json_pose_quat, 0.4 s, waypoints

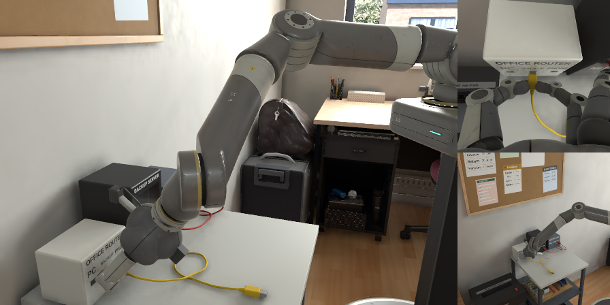R 813 119 46, 50 -39 -77, -57 -82 5, 9, tips 0 -20 156, 30 123 159, 0 13 160, -30 126 155. Base. Camera 740 754 468, -19 -93 -30, -98 20 1
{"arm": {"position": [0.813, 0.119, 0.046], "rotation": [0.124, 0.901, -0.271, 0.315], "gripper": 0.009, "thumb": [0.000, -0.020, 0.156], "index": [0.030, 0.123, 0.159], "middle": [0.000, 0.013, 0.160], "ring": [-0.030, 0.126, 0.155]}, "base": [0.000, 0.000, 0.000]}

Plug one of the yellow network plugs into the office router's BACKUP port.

{"arm": {"position": [0.820, 0.114, 0.044], "rotation": [0.124, 0.901, -0.270, 0.316], "gripper": 0.000, "thumb": [0.000, -0.003, 0.147], "index": [0.030, 0.127, 0.155], "middle": [0.000, -0.015, 0.141], "ring": [-0.030, 0.126, 0.156]}}
